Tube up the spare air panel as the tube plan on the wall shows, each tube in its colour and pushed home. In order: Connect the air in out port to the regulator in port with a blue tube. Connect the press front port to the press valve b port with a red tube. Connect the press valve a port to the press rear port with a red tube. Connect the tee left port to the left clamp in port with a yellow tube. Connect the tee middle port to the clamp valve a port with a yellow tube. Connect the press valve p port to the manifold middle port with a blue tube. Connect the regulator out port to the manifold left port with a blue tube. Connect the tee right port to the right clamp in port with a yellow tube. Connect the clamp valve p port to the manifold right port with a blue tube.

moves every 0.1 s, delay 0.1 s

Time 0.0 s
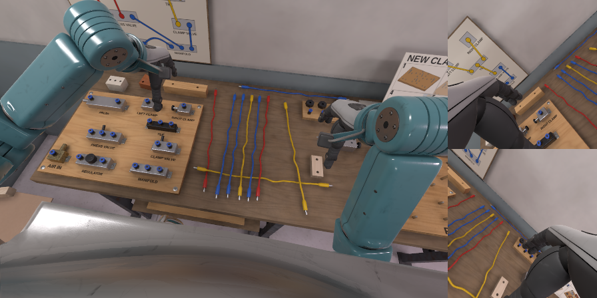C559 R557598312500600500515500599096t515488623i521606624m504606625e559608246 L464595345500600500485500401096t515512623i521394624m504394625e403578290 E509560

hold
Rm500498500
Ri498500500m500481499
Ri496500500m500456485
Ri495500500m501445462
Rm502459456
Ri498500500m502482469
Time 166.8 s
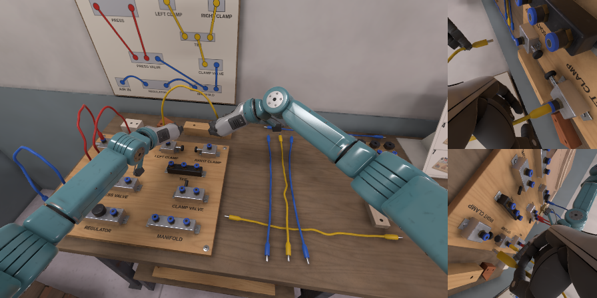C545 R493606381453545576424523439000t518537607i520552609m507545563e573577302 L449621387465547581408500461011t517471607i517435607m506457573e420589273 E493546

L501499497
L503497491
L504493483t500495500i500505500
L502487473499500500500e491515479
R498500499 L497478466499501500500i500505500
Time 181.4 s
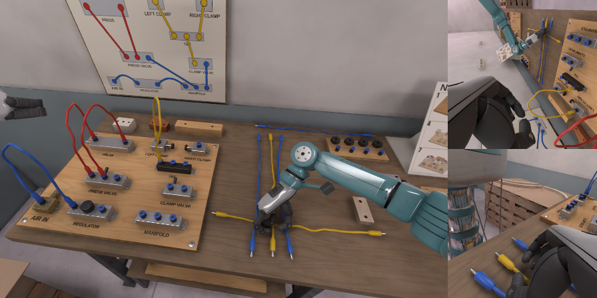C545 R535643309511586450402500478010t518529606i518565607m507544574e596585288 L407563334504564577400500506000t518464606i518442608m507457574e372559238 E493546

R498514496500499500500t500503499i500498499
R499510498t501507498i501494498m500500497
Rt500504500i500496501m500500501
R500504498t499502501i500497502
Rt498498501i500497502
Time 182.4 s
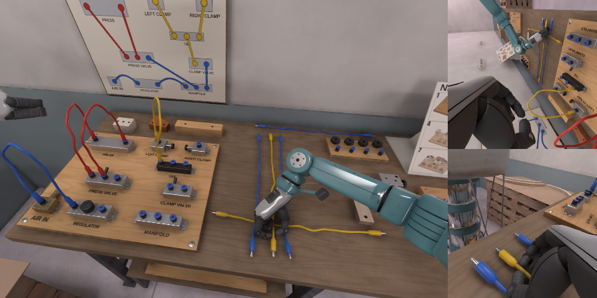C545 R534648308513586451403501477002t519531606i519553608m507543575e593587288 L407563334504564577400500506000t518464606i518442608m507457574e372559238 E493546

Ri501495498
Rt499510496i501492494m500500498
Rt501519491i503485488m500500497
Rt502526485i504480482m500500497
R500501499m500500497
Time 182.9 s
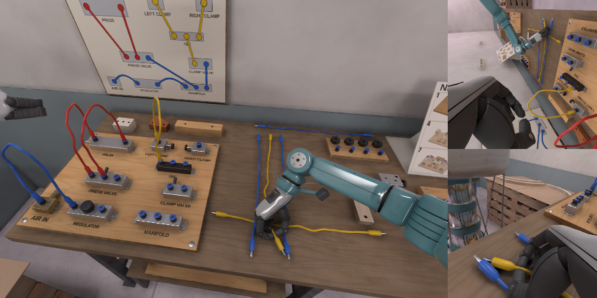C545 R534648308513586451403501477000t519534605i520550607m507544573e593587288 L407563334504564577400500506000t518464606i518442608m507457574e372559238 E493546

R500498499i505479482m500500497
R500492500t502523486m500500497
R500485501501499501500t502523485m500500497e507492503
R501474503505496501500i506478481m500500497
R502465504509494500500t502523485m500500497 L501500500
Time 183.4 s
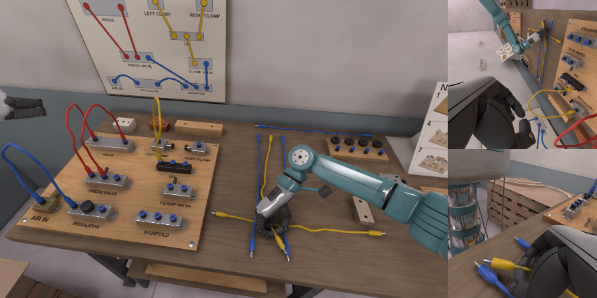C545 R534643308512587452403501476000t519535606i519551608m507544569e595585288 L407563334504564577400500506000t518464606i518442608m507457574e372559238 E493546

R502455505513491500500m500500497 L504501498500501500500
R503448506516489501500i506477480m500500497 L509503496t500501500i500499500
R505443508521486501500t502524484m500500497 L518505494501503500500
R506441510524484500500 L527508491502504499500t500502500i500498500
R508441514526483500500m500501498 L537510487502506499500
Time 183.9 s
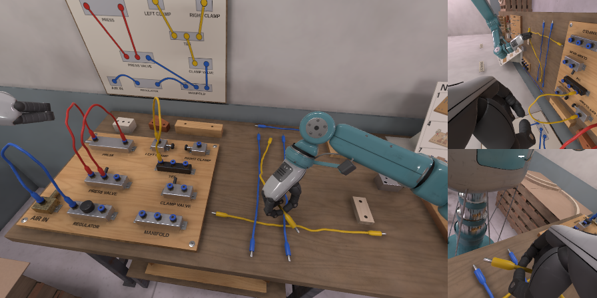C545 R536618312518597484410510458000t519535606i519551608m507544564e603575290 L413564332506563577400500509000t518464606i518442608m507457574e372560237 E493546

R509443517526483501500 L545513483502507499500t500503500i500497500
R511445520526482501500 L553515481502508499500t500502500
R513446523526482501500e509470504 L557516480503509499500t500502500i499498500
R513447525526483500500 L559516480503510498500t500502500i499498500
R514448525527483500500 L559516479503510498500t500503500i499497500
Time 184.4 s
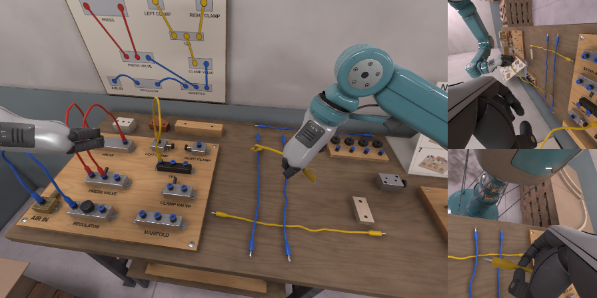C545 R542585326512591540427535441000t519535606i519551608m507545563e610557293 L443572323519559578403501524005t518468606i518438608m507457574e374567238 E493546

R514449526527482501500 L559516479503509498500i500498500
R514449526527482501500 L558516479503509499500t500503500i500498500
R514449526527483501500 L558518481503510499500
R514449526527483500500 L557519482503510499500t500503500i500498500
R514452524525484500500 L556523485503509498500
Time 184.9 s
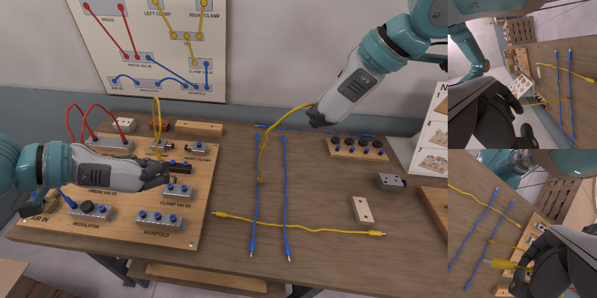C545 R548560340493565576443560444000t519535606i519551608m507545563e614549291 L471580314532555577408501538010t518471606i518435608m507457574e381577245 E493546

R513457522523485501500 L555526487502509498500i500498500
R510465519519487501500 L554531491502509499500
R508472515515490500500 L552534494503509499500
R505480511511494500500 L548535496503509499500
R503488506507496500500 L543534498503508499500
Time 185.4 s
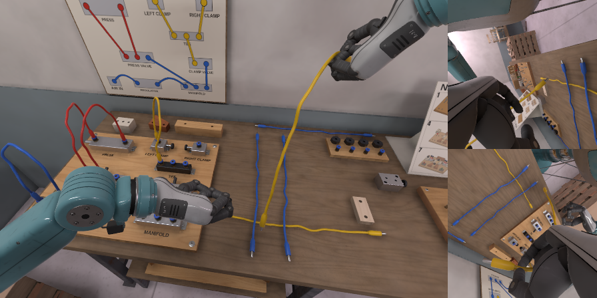C545 R552539351472534590454578457000t519535606i519551608m507545562e618545287 L502597308547549573416501554013t518473606i518433608m507457574e402594254 E493546

R502495503 L535529499502507499500
L528523499501505499500
R500500500 L519516499501504500500
L511510500
L505504500
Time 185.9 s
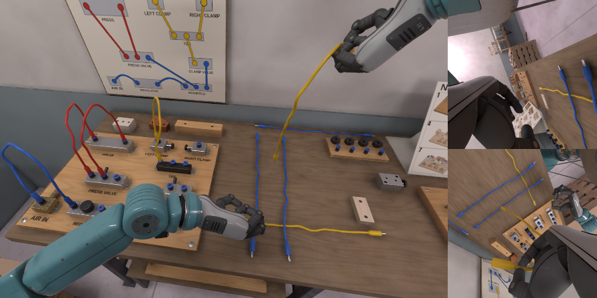C545 R553537351471532590455579458000t519535606i519551608m507545562e619545287 L516608308554547570421500561013t518473606i518433608m507457574e411599256 E493546

hold
hold
hold
hold
hold
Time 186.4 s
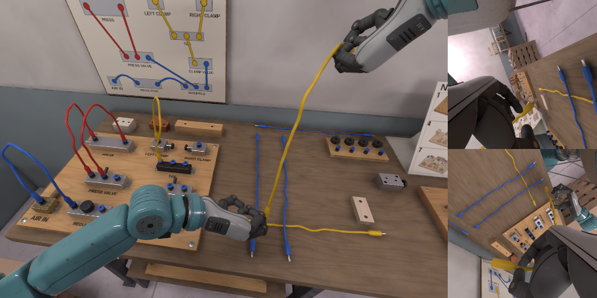C545 R553537351471532590455579458000t519535606i519551608m507545562e619545287 L516608308554547570421500561013t518473606i518433608m507457574e412599257 E493546

hold
hold
hold
hold
hold
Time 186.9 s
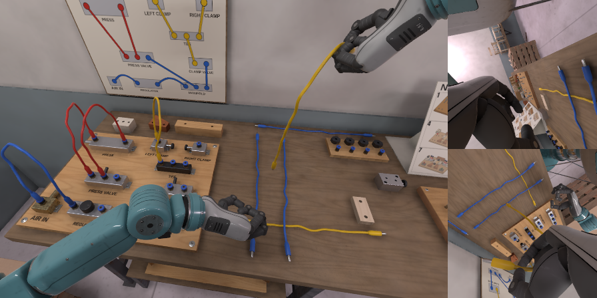C545 R553537351471532590455579458000t519535606i519551608m507545562e619545287 L516608308554547570421500561013t518473606i518433608m507457574e412599257 E493546

hold
hold
hold
hold
hold
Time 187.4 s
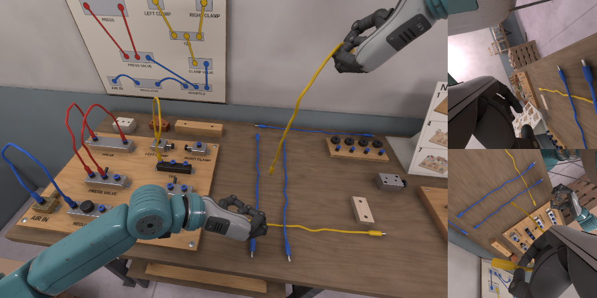C545 R553537351471532590455579458000t519535606i519551608m507545562e619545287 L516608308554547570421500561013t518473606i518433608m507457574e412599257 E493546

hold
hold
hold
hold
hold
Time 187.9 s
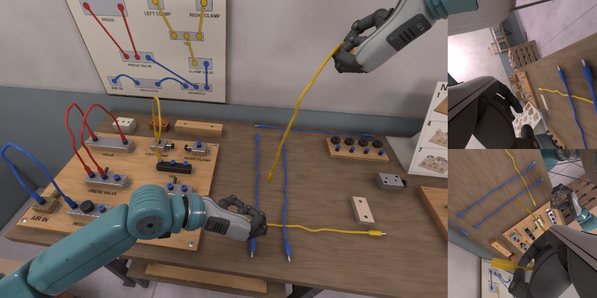C545 R553537351471532590455579458000t519535606i519551608m507545562e619545287 L516608308554547570421500561013t518473606i518433608m507457574e412599257 E493546

hold
hold
hold
hold
hold
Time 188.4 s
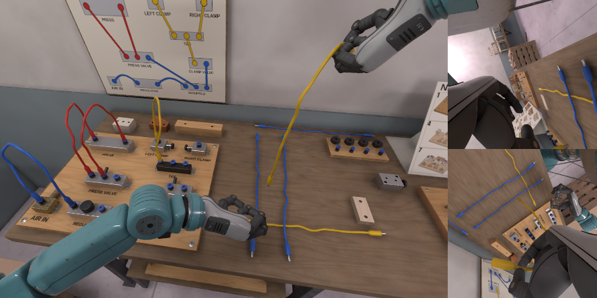C545 R553537351471532590455579458000t519535606i519551608m507545562e619545287 L516608308554547570421500561013t518473606i518433608m507457574e412599257 E493546

hold
hold
hold
hold
hold
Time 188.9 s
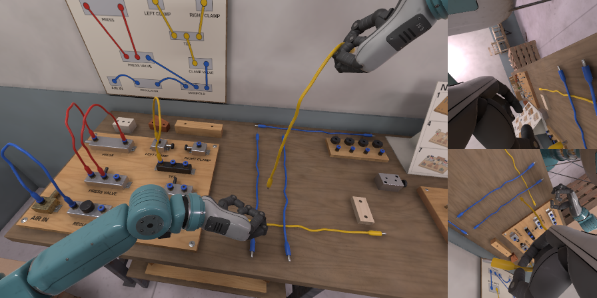C545 R553537351471532590455579458000t519535606i519551608m507545562e619545287 L516608308554547570421500561013t518473606i518433608m507457574e412599257 E493546

hold
hold
hold
hold
hold
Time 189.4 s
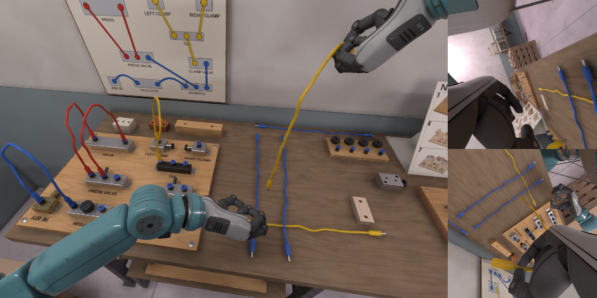C545 R553537351471532590455579458000t519535606i519551608m507545562e619545287 L516608308554547570421500561013t518473606i518433608m507457574e412599257 E493546

hold
hold
hold
hold
hold
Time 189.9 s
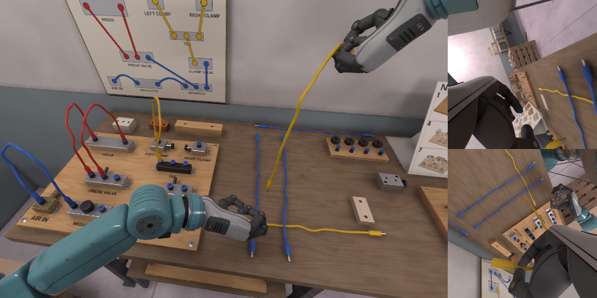C545 R553537351471532590455579458000t519535606i519551608m507545562e619545287 L516608308554547570421500561013t518473606i518433608m507457574e412599257 E493546

hold
hold
L503501505
L507502511
L514503521499501500500
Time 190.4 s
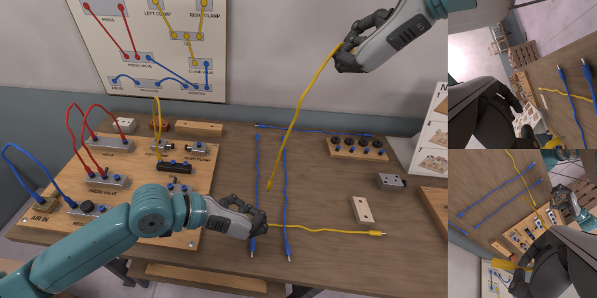C545 R553537351471532590455579458000t519535606i519551608m507545562e619545287 L518609310554547570421500561013t518473606i518433608m507457574e414599258 E493546

L519505529
L522505533499500501500
L521504531498500501500
L516502523499500501500
L510502515
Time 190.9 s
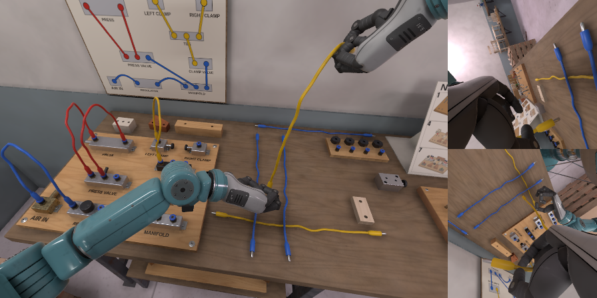C545 R553537351471532590455579458000t519535606i519551608m507545562e619545287 L527611324554549568421501562013t518473606i518433608m507457574e424596267 E493546

L504501507
hold
hold
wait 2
L503502503499500501500i500501500
L507504506498499502500t500498501i500503500
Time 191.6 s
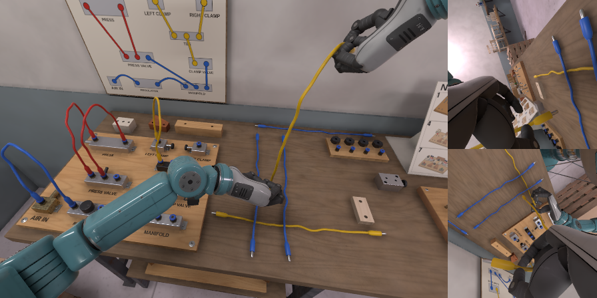C545 R553537351471532590455579458000t519535606i519551608m507545562e619545287 L528611327554549569421500562013t518473606i518433608m507457574e427595270 E493546

L510504509498499502500t500497500i500503499
L510504510498500502500t500491497i501508496m500500498
L508502509t500497500i500502500m500500501
L506501507t500496499i501505499m500500499
Lt500503501i500500502m500500501
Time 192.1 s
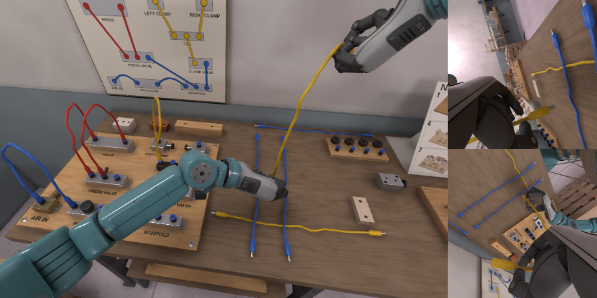C545 R553537351471532590455579458000t519535606i519551608m507545562e619545287 L533613331552553567421500561004t518467605i518439606m507457573e433593274 E493546

L501500501t500499501i500504501
Lt500498501i500503501
Li501505500
Lt500496500i501505500
Li501505500
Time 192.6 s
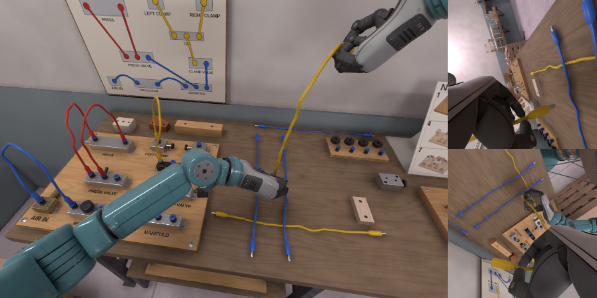C545 R553537351471532590455579458000t519535606i519551608m507545562e619545287 L533613332552553567421500561000t518466607i519443608m507457574e434593274 E493546

Lt500497500i500505500
Lt500497499i500505499
Lt500496499i501505498
Lt501491494i502510494m500500499
Lt502482488i504517487m500500497
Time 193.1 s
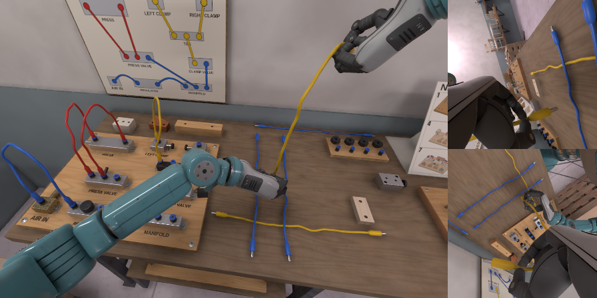C545 R553537351471532590455579458000t519535606i519551608m507545562e619545287 L533613332552553567421500561000t518464608i519447609m507457574e434593274 E493546

L500499500t503475482i505523480
L499495500500499500500t503476483i505522481m500500497
L498489500500498500500i505522482m500500497
L497478501501497500500m500500497
L496467501501496500500m500500497
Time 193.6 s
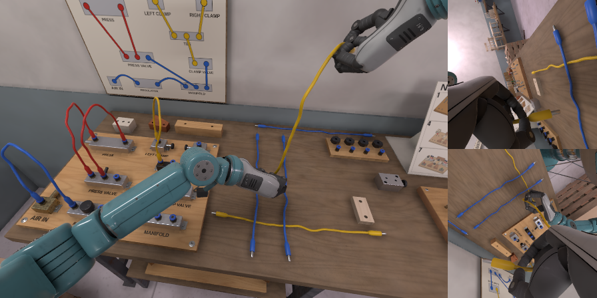C545 R553537351471532590455579458000t519535606i519551608m507545562e619545287 L533611332551553568420500560000t518462606i519448608m507457570e434592274 E493546

L495456501500494500500m500500497
L493449501500493499500m500500497e498489509
L490445501501492499500m500500497
R499500500500500501500 L487447502501492500500
R495501500499501502500 L479455504501492500500m500499498
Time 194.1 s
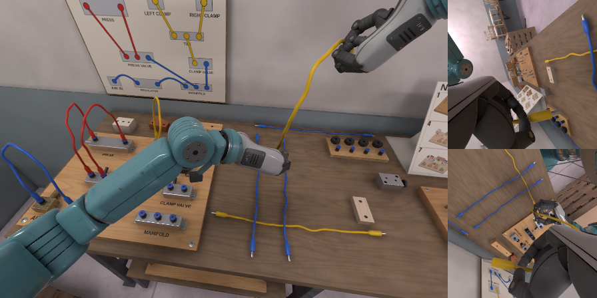C545 R553537351471532590455579458000t519535606i519551608m507545562e619545287 L529588333544552574414500551000t518462606i519448608m507457565e431587279 E493546

R489503500497502505500 L470464505501492499500
R479506500495503509500 L460474507501492499500m500499499
R470509500492504513500 L452482508501492499500m500499499
R460513500489506517500e486509513 L446487510501492500500
R452516500487508520500 L443490510501492500500
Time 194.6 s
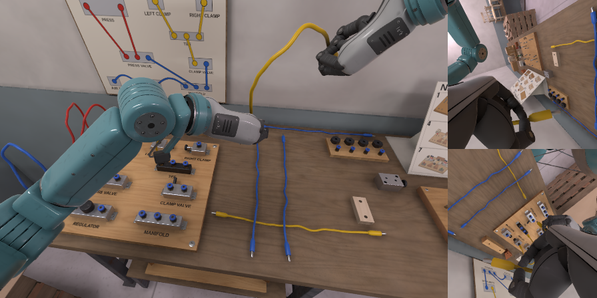C545 R545540351470534589444569455000t519535606i519551608m507545562e616547290 L511571336533550580408500538000t518462606i519448608m507455563e421581280 E493546

R449519500486508522500 L442491510501492500500e464498483
R451522500485508523500 L442492510501492499500
R455525500485508523500 L443492511501492499500
R460527500486508522500 L446491510501492500500
R468527500489507519500 L454493508501493500500
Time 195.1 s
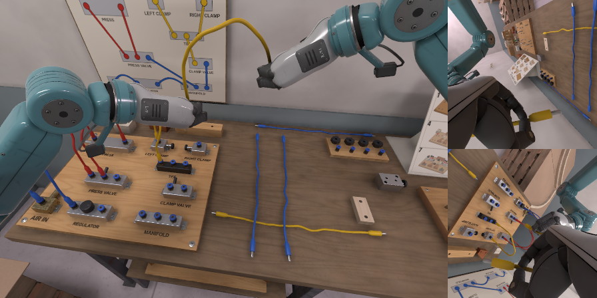C545 R520551351468546583418529452000t519535606i519551608m507545562e606557296 L481566341521548585403500524000t518462606i519448608m507455562e402579270 E493546

R476525500491505515500 L463494506500495500500
R484519499494503511500 L475496505500497500500
R491512500496502507500 L484497503500498500500
R496505500 L493499502
R499502500499501501500 L498500501500499500500
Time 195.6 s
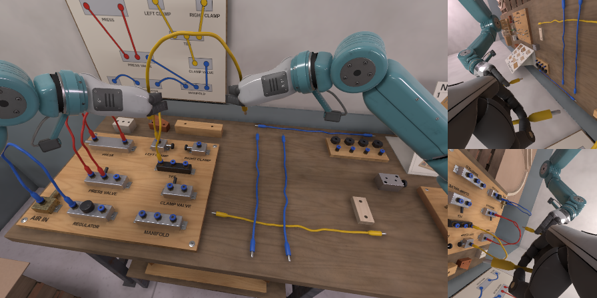C545 R508562350463550578410501457000t519535606i519551608m507545562e602569295 L463563344515547587401500516000t518462606i519448608m507455562e392576264 E493546

hold
hold
hold
hold
hold
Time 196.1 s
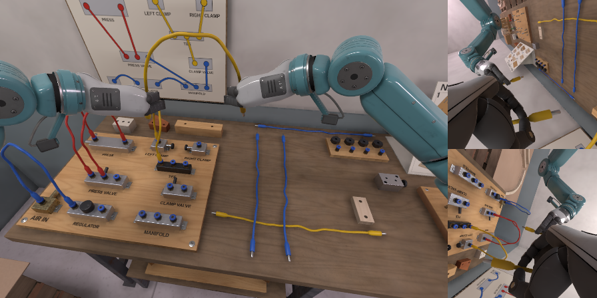C545 R507563350463550578409499458000t519535606i519551608m507545562e601569295 L462563344514547587401500516000t518462606i519448608m507455562e392576264 E493546

R495504499 L497505499
R488510496499500501500 L492513498500500498500
R477520492499500502500 L485524496500499496500
R468528489498500503500 L480533495499499495500
R461535488498501504500 L475543493499499494500
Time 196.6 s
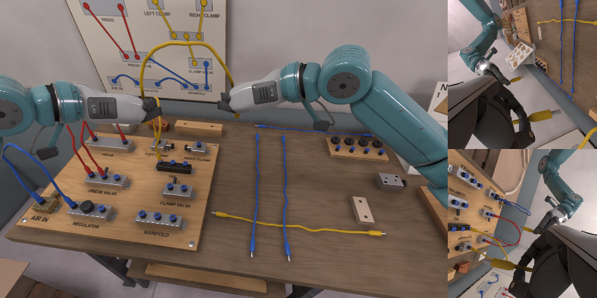C545 R503567349462550578409498458000t519535606i519551608m507545562e599572295 L459568343515547587401503515000t518462606i519448608m507455562e390579259 E493546

R457538489497501505500 L471550492499499493500
R456538495497501505500 L468553492499499493500
R456537503497501504500 L469552492499498493500
R457537513498501504500 L472547493499498494500
R458537521498500504500 L476540494499499495500
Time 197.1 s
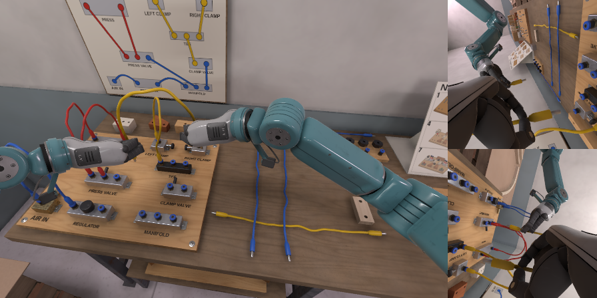C545 R481586345460551576409489460000t519535606i519551608m507545562e583586294 L445593339519546587402515513000t518462606i519448608m507455562e386587238 E493546

R460538526498500504500 L483529496500499496500
R463539528498501504500 L490519497
R471539527 L496509499
R479536525 L499502500
R488527520
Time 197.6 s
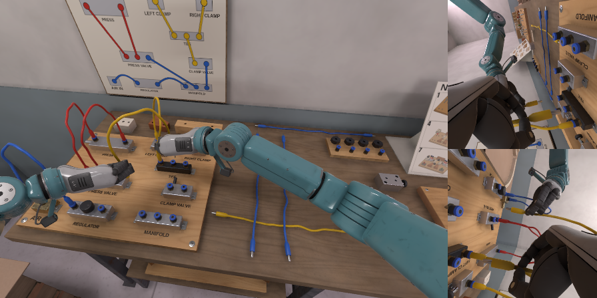C545 R459608358457551574410482461000t519535606i519551608m507545562e561587296 L437607336520546587403521512000t518462606i519448608m507455562e389592231 E493546

R495517514
R499508507
R500503503
hold
hold
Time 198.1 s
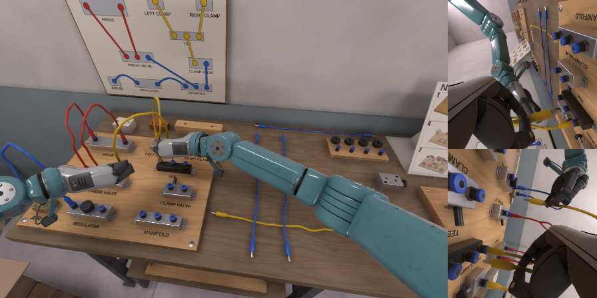C545 R457615363457551575410482461000t519535606i519551608m507545562e557586297 L437606336520546587403521511000t518462606i519448608m507455562e389592231 E493546

hold
hold
hold
hold
hold
